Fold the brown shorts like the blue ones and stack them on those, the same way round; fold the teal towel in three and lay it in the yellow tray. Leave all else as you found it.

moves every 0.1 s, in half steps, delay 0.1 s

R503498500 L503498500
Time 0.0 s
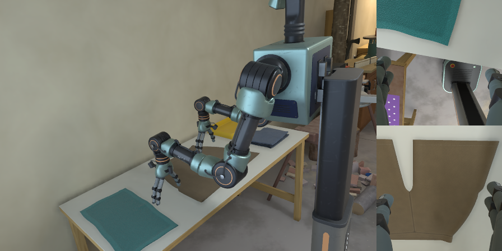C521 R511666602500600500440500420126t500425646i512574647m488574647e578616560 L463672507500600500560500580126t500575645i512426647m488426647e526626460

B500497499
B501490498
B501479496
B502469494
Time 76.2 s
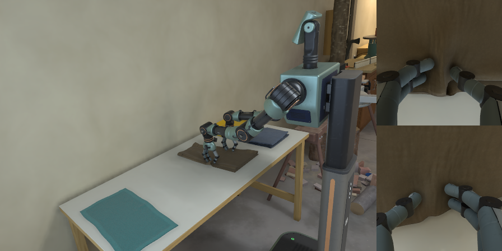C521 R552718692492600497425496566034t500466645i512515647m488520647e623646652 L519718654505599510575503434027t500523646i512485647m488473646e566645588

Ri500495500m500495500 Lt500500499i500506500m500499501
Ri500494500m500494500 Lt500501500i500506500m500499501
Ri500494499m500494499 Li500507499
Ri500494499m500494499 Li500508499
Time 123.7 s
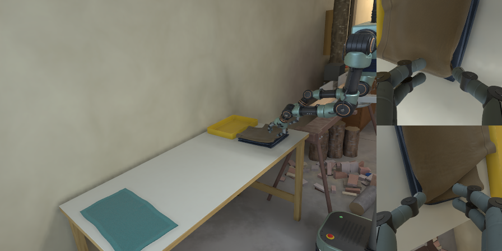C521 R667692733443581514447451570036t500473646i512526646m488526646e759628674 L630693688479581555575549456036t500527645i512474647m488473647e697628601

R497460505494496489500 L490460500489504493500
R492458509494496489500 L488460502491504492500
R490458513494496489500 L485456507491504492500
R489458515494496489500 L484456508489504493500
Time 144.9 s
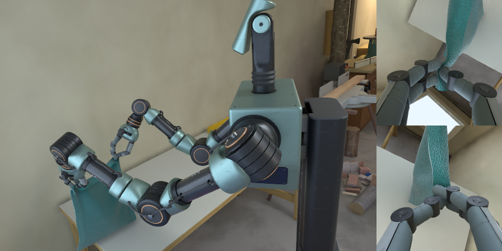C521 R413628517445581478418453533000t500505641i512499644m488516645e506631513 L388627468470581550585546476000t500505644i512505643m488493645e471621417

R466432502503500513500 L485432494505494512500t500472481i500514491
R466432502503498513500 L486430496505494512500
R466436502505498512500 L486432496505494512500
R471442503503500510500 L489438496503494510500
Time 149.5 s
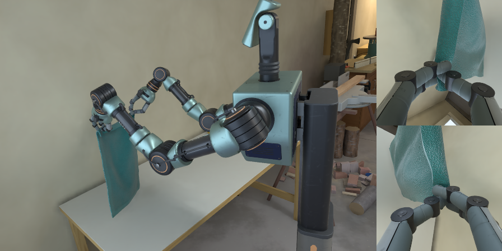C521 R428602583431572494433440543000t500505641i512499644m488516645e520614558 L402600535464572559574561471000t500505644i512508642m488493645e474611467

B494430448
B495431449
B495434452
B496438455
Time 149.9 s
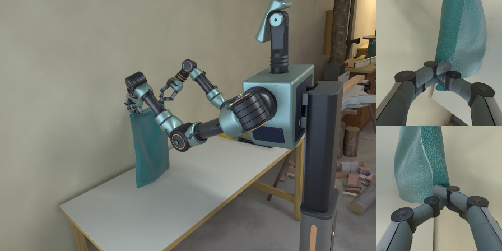C521 R463602630431572504440440553000t500505641i512499644m488516645e548614591 L430600587473572564569561460000t500505644i512508642m488493645e490611508

B496445459
B497452464
B498458469
B499467476
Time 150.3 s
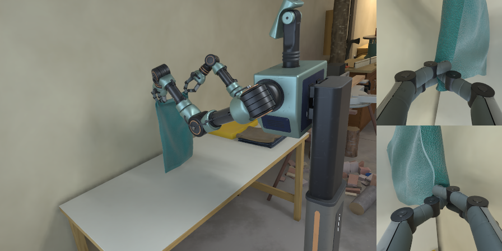C521 R494602662432572512447440559000t500505641i512499644m488516645e576614615 L456600623481572567564561453000t500505644i512508642m488493645e507611539

B499476482
B499487490
hold
hold
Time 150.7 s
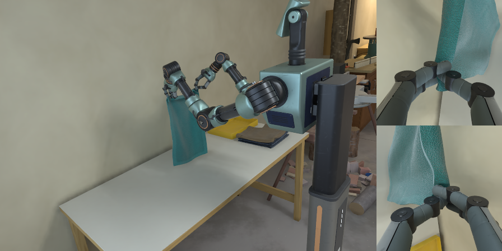C521 R507602675432572515450440562000t500505641i512499644m488516645e589613624 L468600637484572567561561450000t500505644i512508642m488493645e516611553

hold
hold
hold
hold
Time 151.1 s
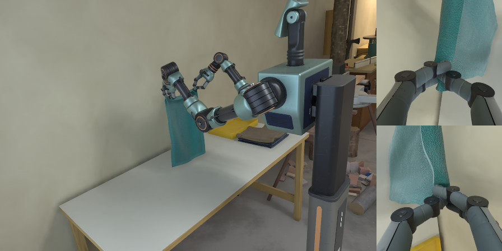C521 R505602672432572515449439562000t500505641i512499644m488516645e589613624 L465600635484572568562561450000t500505644i512508642m488493645e516611553

hold
hold
hold
hold
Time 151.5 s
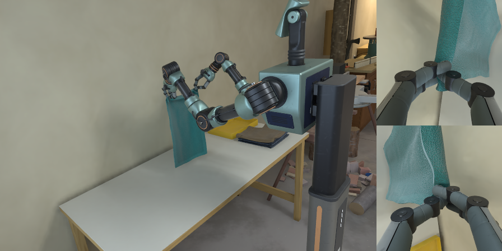C521 R506602673432572515450440562000t500505641i512499644m488516645e589613624 L467600636484572568562561450000t500505644i512508642m488493645e516611553

hold
hold
hold
hold
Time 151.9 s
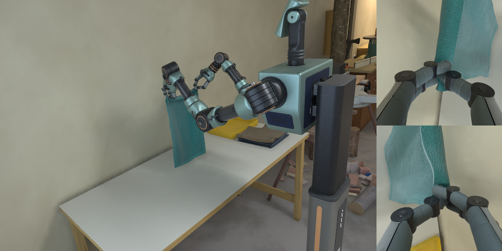C521 R506602673432572515450440562000t500505641i512499644m488516645e589613624 L466600636484572568562561450000t500505644i512508642m488493645e516611553

hold
hold
hold
hold
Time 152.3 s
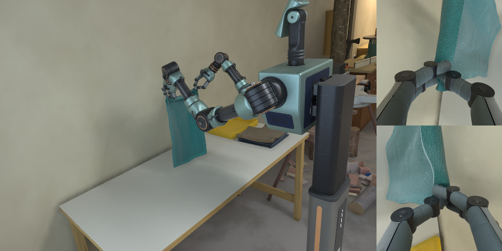C521 R506602673432572515450440562000t500505641i512499644m488516645e589613624 L466600636484572568562561450000t500505644i512508642m488493645e516611553

hold
hold
hold
hold
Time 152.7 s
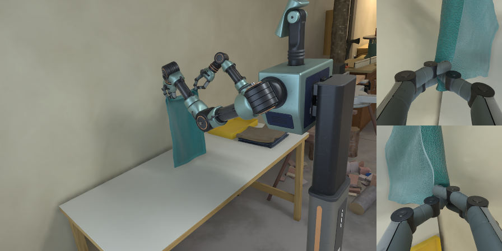C521 R506602673432572515450440562000t500505641i512499644m488516645e589613624 L466600636484572568562561450000t500505644i512508642m488493645e516611553

hold
hold
hold
hold
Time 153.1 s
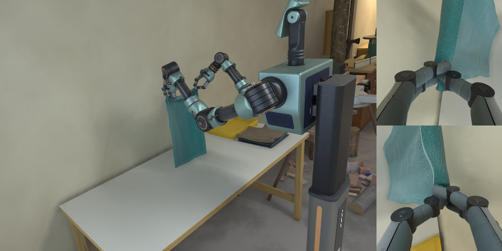C521 R506602673432572515450440562000t500505641i512499644m488516645e589613624 L466600636484572568562561450000t500505644i512508642m488493645e516611553

hold
hold
hold
hold
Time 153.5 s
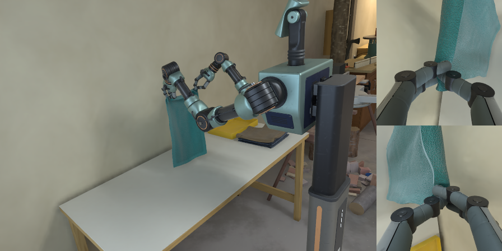C521 R506602673432572515450440562000t500505641i512499644m488516645e589613624 L466600636484572568562561450000t500505644i512508642m488493645e516611553

hold
R505502496 L505502496
R506508495 L506508495
R509516492498500501500 L509516492502500499500
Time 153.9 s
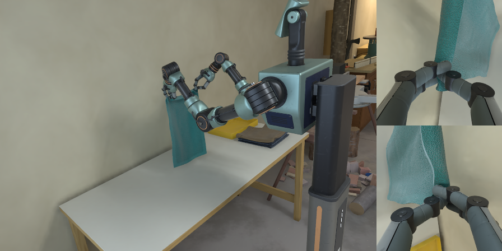C521 R506602673432572515450440562000t500505641i512499644m488516645e589614624 L467601636484572568562561450000t500505644i512508642m488493645e516611553

R513522487 L515524490
R517532483498500501500 L520532486502500499500
R522538479 L524538482500500497500
R526540476494496499500 L526540476499502496500
